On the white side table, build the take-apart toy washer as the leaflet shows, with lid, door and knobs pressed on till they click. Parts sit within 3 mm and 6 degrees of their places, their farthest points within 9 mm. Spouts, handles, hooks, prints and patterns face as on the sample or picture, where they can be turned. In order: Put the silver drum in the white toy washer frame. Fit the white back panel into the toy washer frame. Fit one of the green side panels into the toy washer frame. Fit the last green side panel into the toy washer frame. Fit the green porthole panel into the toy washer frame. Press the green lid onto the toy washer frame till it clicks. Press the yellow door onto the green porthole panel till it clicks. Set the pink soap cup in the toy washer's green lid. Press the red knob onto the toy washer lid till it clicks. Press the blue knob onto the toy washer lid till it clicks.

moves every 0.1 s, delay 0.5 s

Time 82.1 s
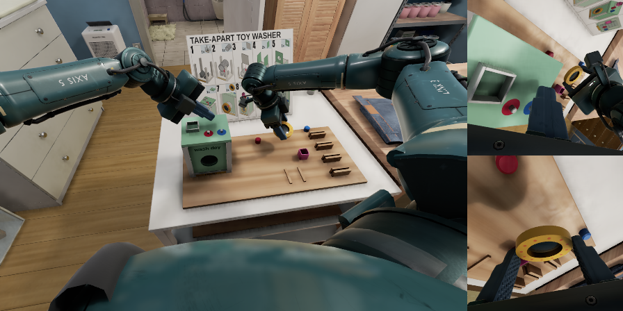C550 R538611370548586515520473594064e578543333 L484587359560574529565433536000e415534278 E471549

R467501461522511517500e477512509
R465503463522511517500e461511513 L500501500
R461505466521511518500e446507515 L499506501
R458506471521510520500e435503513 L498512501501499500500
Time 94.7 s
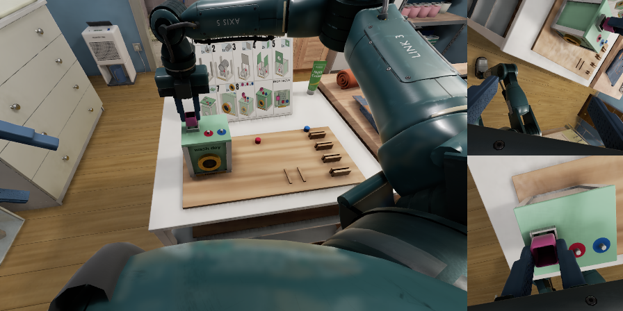C550 R470587353500600500599500517027e544524338 L422566297560574530565433536110e369526208 E471549

R500505500
R500505500
hold
hold
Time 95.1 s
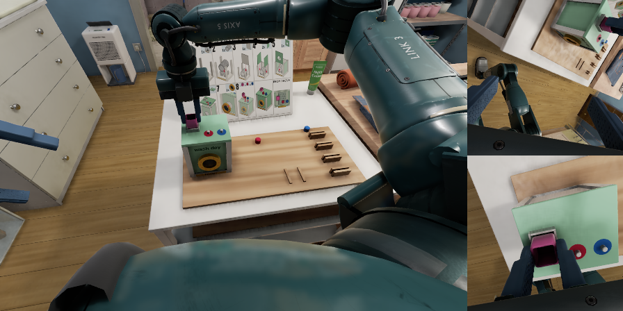C550 R470589353500600500599500517027e544525338 L422566297560574530565433536110e369526208 E471549

hold
R500500500500500500513
hold
hold
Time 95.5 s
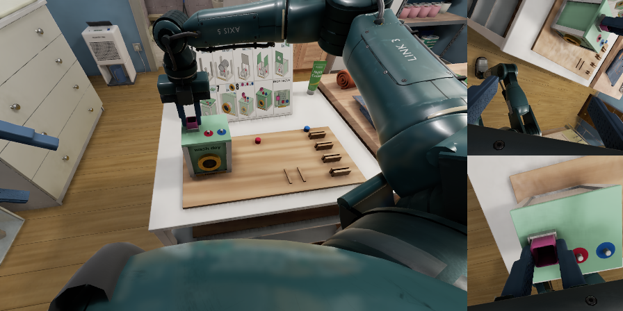C550 R471591353500600500599500517027e544525338 L422566297560574530565433536110e369526208 E471549

hold
R500495500
R500487500
R504481502500499500500
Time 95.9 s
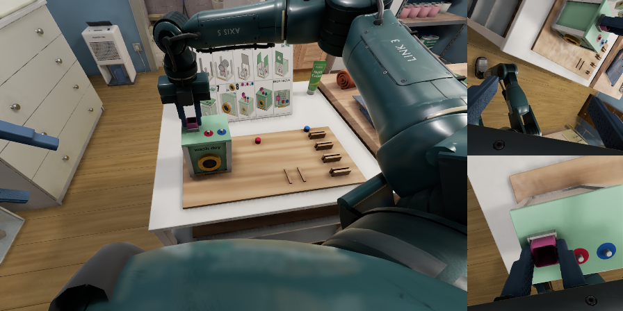C550 R471591353500600500599500517037e544525338 L422566297560574530565433536110e369526208 E471549

R512481506500496500500
R524487511500492500500
R537495517500488500500
R545503521500485500500e538503497
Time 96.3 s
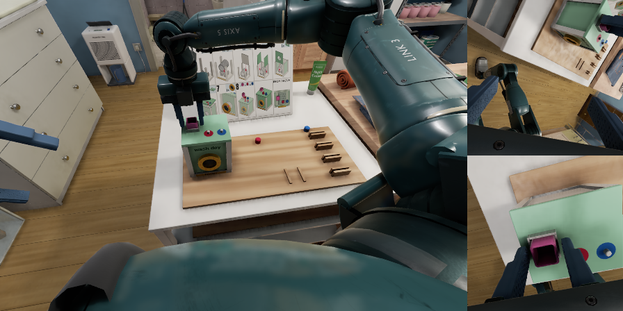C550 R471590353500600500599500517040e544524338 L422566297560574530565433536110e369526208 E471549

R548509523500484500500e537506496
R548512523500483500500e537508494
R548515522500483499500
R546519521500483499500
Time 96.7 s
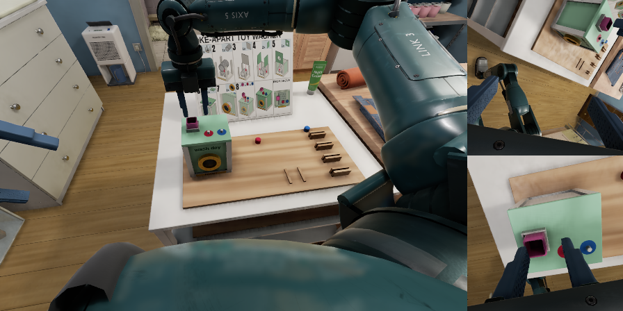C550 R478583356500600500597500525040e553523337 L422566297560574530565433536110e369526208 E471549

R543526519500483500500
R538535517500483500500
R530543514500483500500
R520545510500484500500
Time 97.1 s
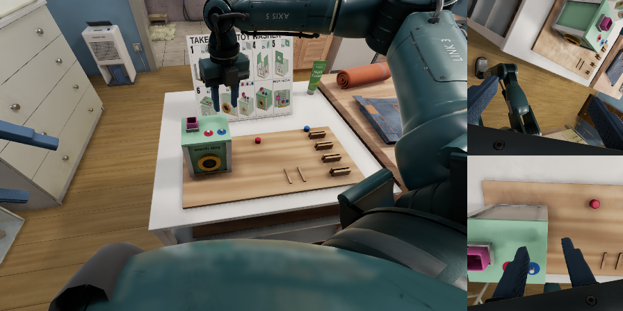C550 R496586365500600500589500545040e565525335 L422566297560574530565433536110e369526208 E471549

R512545505500485500500
R506538502500489500500
R502527501501494500500
R500515501501498500500
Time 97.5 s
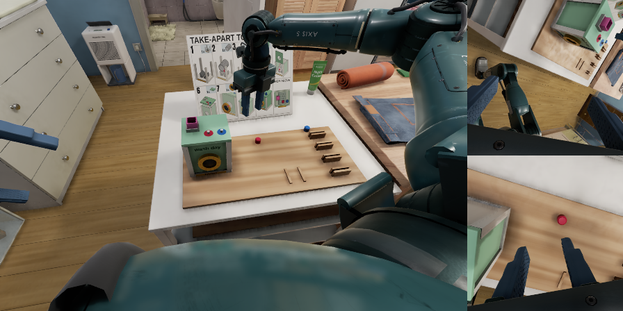C550 R515599374500600500573500568040e578533332 L422566297560574530565433536110e369526208 E471549

hold
Re498498502
hold
R500500500
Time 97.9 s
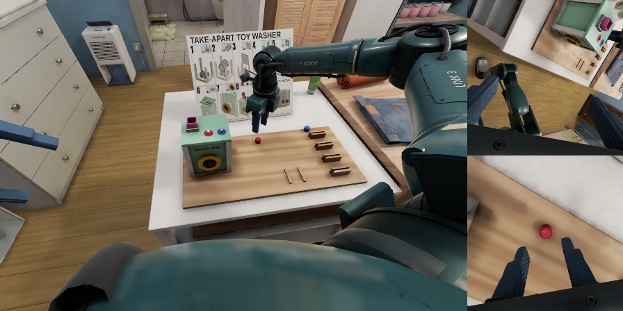C550 R520617376500600499559501581040e577540333 L422566297560574530565433536110e369526208 E471549

hold
R500504499
R500511499
R500517499
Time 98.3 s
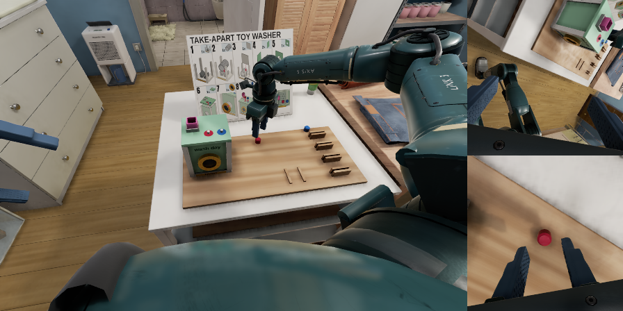C550 R520620376500600500558500581040e577540333 L422566297560574530565433536110e369526208 E471549

R500521500
R500519500
R500514500
R500508500
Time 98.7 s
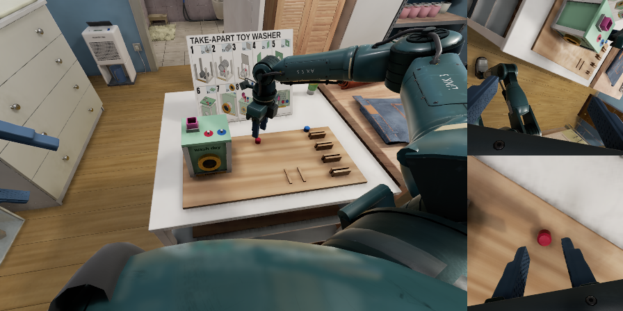C550 R520620376500600500559500581040e577540333 L422566297560574530565433536110e369526208 E471549

hold
hold
R500500500500500500460
hold
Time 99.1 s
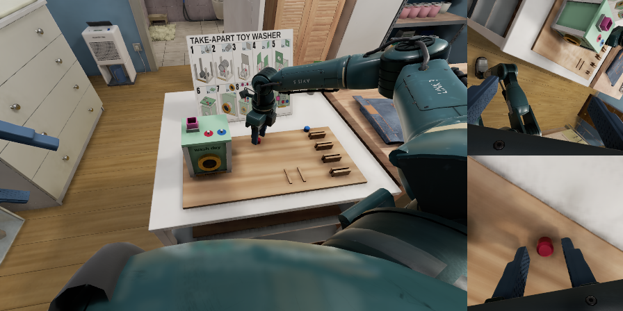C550 R520629376500600499559501581040e575544334 L422566297560574530565433536110e369526208 E471549

hold
hold
hold
hold
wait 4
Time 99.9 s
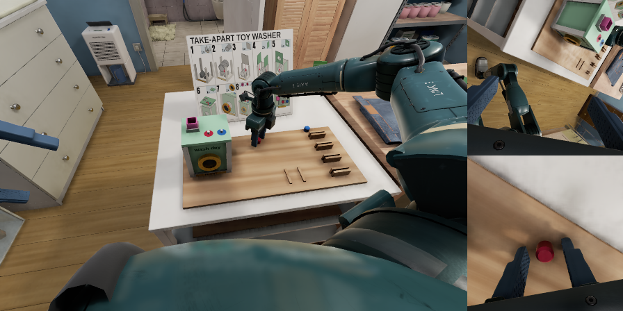C550 R520630376500600500558501581040e575544334 L422566297560574530565433536110e369526208 E471549

hold
hold
R500494500
R500488500
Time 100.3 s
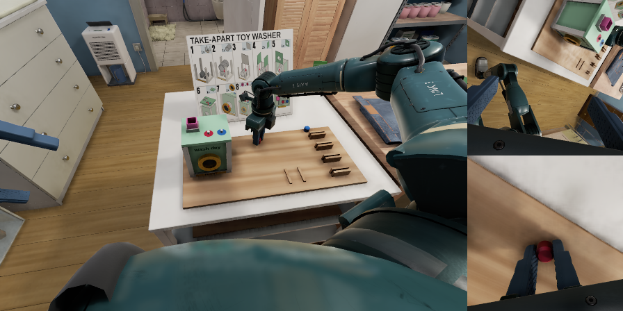C550 R520630376500600500558501581020e575544334 L422566297560574530565433536110e369526208 E471549

R499481499
R498475499
R497465498
R494456495e504480498
R488452491
R483452487
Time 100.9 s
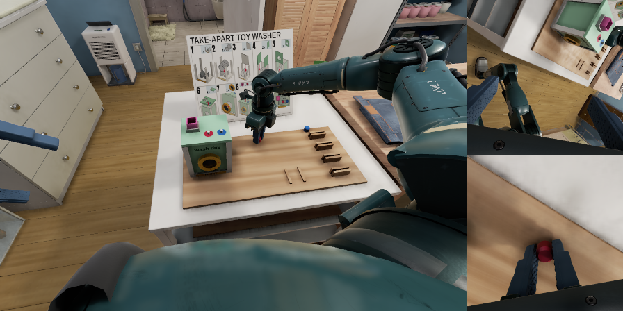C550 R520627376500600500559501581019e576542333 L422566297560574530565433536110e369526208 E471549

R477456483
R471461479
R465469475
R461475473
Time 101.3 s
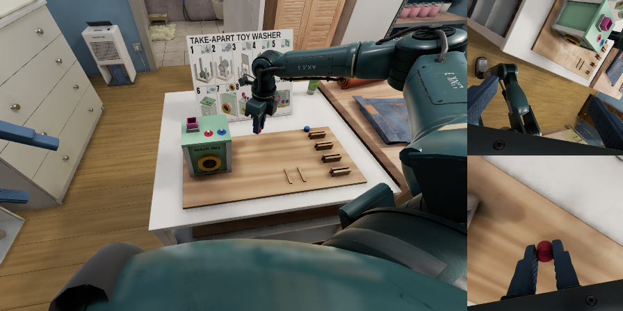C550 R518611374500600500558500581019e578535332 L422566297560574530565433536110e369526208 E471549

R459481471e473485506
R459486471
R461492472
R466499476
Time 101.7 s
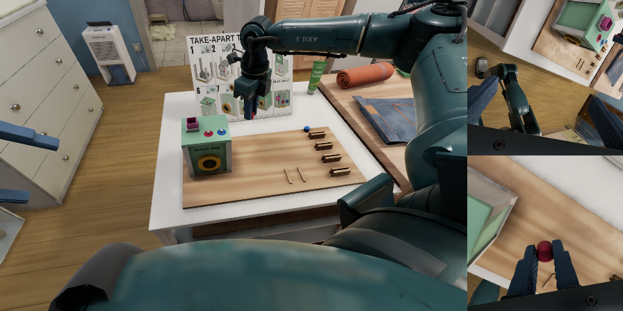C550 R507593366500600500559500581019e574529333 L422566297560574530565433536110e369526208 E471549

R477507484
R488513491
R496513497
R499509500
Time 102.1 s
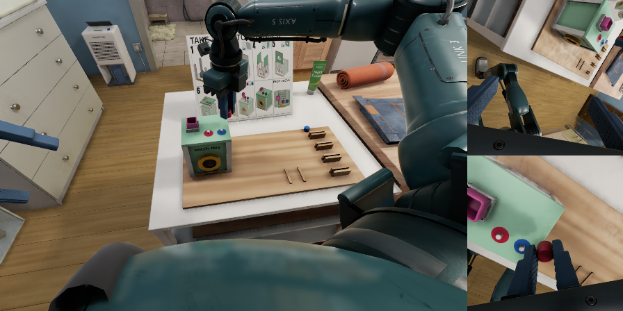C550 R492585356500600500559500581019e565524335 L422566297560574530565433536110e369526208 E471549

R500505500
hold
hold
hold
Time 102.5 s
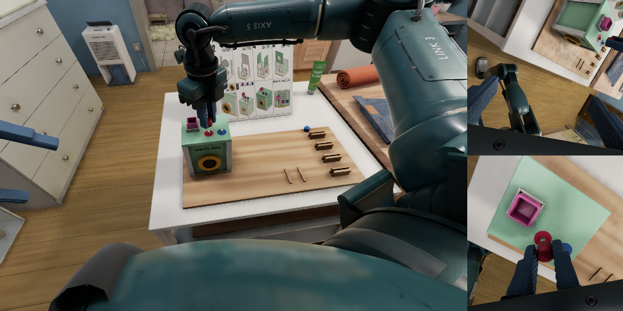C550 R482588348500600500558500581019e556525337 L422566297560574530565433536110e369526208 E471549

R500501500
R500502500
R501504500
R501505500
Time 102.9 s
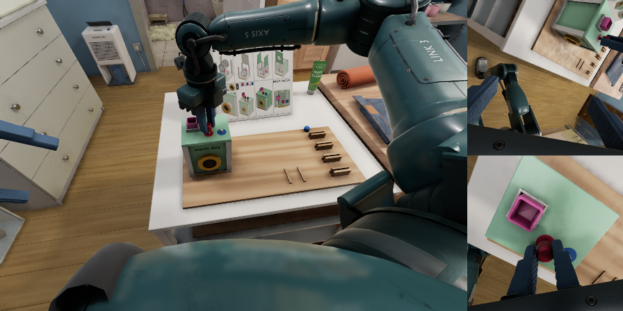C550 R482590348500600500558500581019e556526337 L422566297560574530565433536110e369526208 E471549

R500506500
R500506500
R500507500
R500506500
R500506500
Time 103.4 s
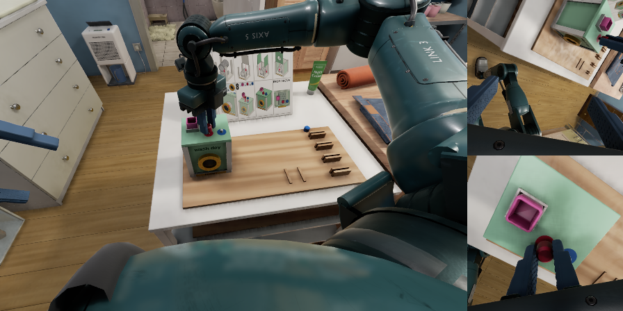C550 R482592348500600500558500581019e556526337 L422566297560574530565433536110e369526208 E471549

R500508500
R500509500
hold
hold
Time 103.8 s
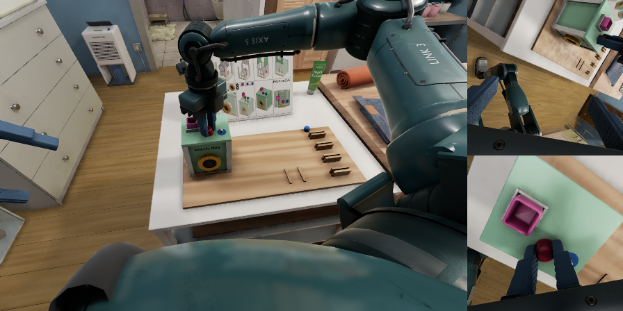C550 R482593348500600500558500581019e556527338 L422566297560574530565433536110e369526208 E471549

R501504500
R501501500500499499513
R500500500
R500500500500500500500
hold
R500498500
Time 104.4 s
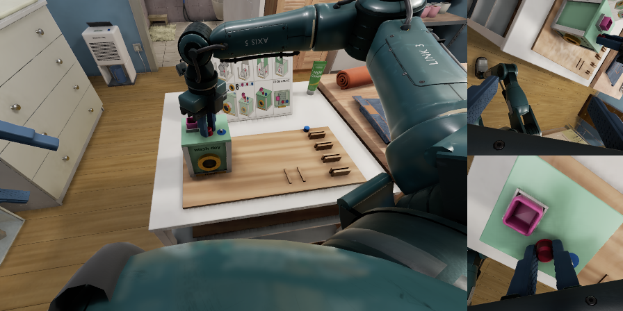C550 R482594348500600500558500581019e556527338 L422566297560574530565433536110e369526208 E471549

R500491500
R501483501500499500500
R508481504500495500500
R517484509500489500506
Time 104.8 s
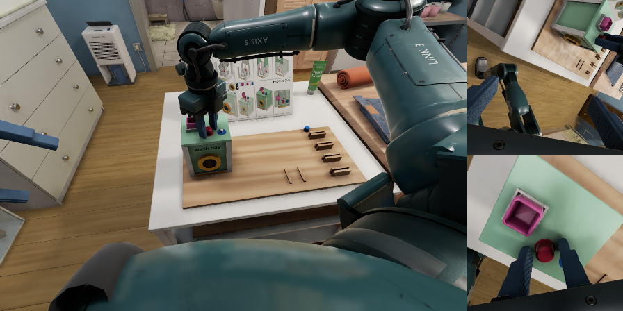C550 R482594348500600500558500581032e556527338 L422566297560574530565433536110e369526208 E471549

R529493514500482500500
R538502519500475500500
R543509522500471500500e534507492
R545513523500470500500e534507490
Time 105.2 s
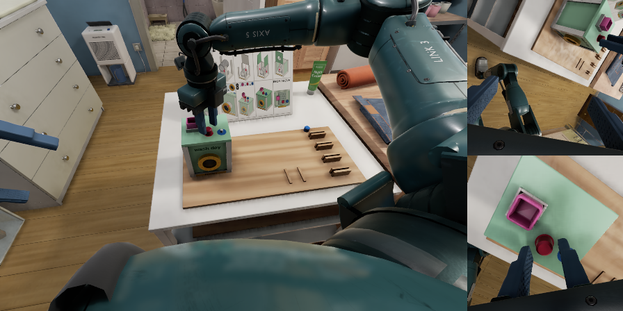C550 R482589348500600500557500582032e556526337 L422566297560574530565433536110e369526208 E471549

R545514523500470500500
R544515523500469499500
R544516522500469499500
R544516522500469500500
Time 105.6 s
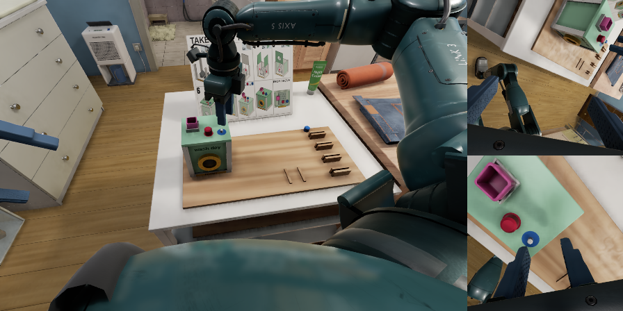C550 R495587355500600500530500595038e566526335 L422566297560574530565433536110e369526208 E471549

R544515522500469500500
R543515522500469500500
R543515522500470500500
R543515523501470500500
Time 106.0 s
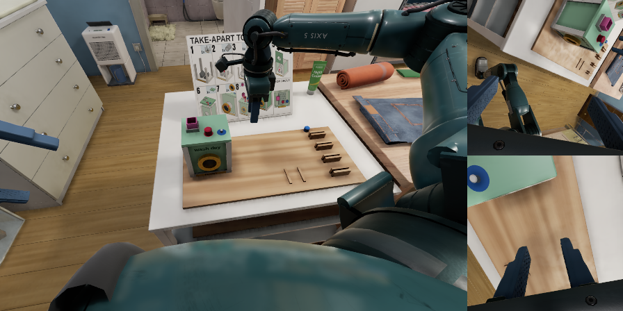C550 R517594366500600500480500598038e583532330 L422566297560574530565433536110e369526208 E471549

R543515522501469500500
R543516522500469500500e506503495
R542518522500469499500e503504498
R540519521501469499500e501505499
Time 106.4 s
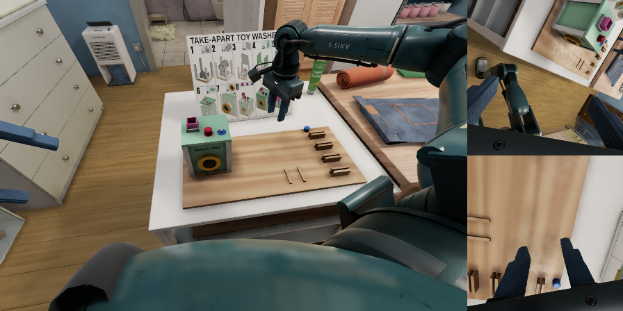C550 R536601375500600499440500580038e591536325 L422566297560574530565433536110e369526208 E471549

R537522518500471500500
R531524516500475500500
R519522511501483500500
R509517505501492500500
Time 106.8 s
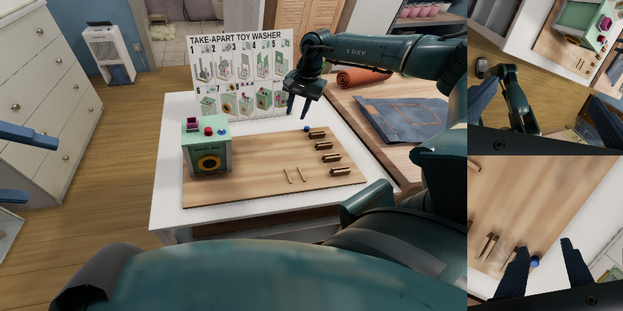C550 R554607385500600499411500546038e594538323 L422566297560574530565433536110e369526208 E471549

R503509502
hold
hold
hold
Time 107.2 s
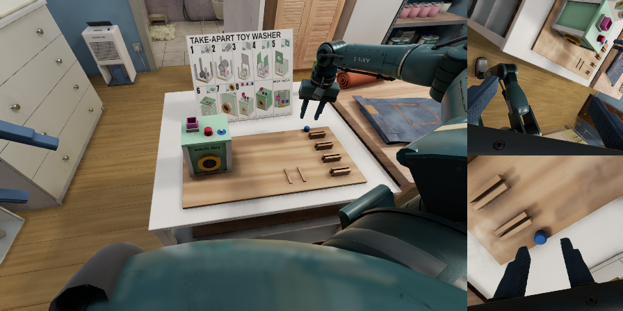C550 R567617391499600499401500512038e592541324 L422566297560574530565433536110e369526208 E471549

R500507499
R500514499
R500520499
R500521500
R500517500
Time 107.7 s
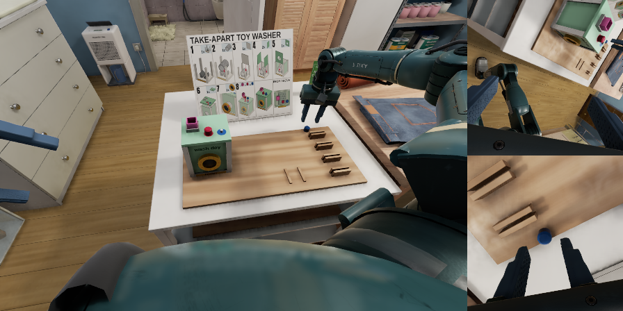C550 R567620392499600500401499510038e592542324 L422566297560574530565433536110e369526208 E471549

R500511500
hold
R500501500
hold
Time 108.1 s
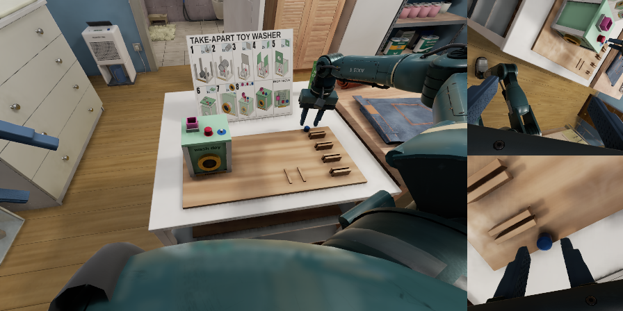C550 R567626392499600500401499510038e590545325 L422566297560574530565433536110e369526208 E471549

R500500500500500499462
hold
hold
hold
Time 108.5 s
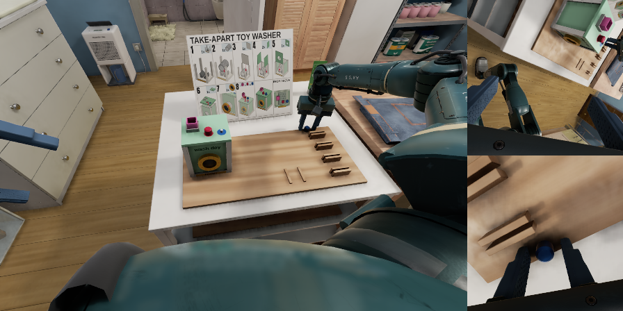C550 R567630392499600500401499510038e590546326 L422566297560574530565433536110e369526208 E471549

hold
hold
hold
hold
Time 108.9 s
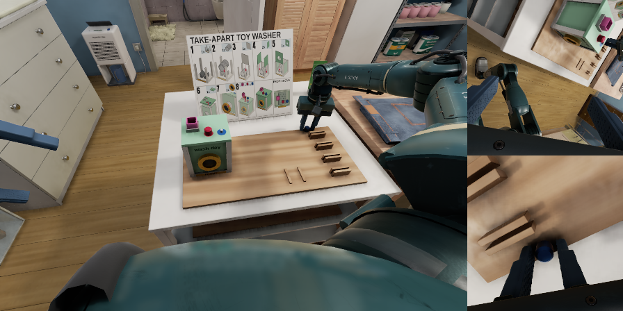C550 R567630392500600500401500510020e589546326 L422566297560574530565433536110e369526208 E471549

R500494500
R499488499
R496483498500501501500
R490480495500502501500
R480476489500505500500
R469473483499507500500
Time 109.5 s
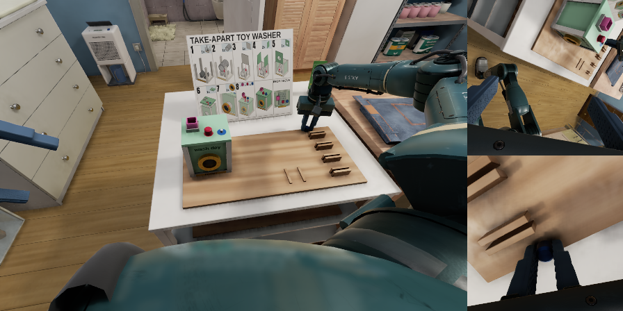C550 R567630392500600500401500510019e590545326 L422566297560574530565433536110e369526208 E471549

R462474479499508500500e503488498 Le500500500
R458476478500508500500
R456478477500508500500
R456479476499509500500
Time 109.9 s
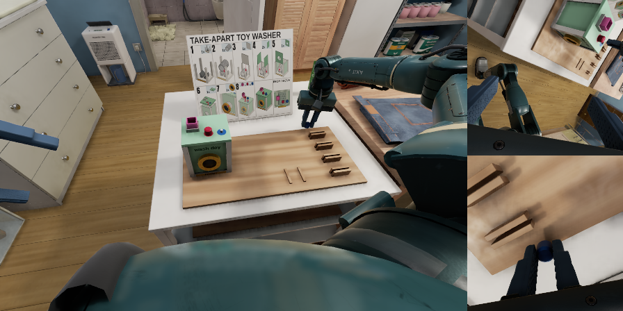C550 R564622390500600500401500513019e593542324 L422566297560574530565433536110e369526208 E471549

R456480476499509500500
R455480476500509500500
R456480476500508500500e484490510
R456480476499508500500e481488511
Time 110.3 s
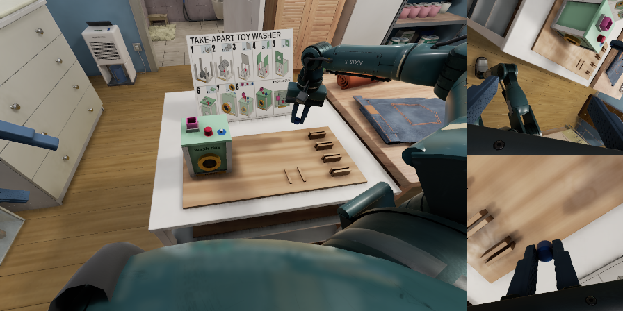C550 R548611381500600500403500524019e593538323 L422566297560574530565433536110e369526208 E471549

R456479476499509501500
R455479476500509501500
R456480476500509500500
R456481476500508500500
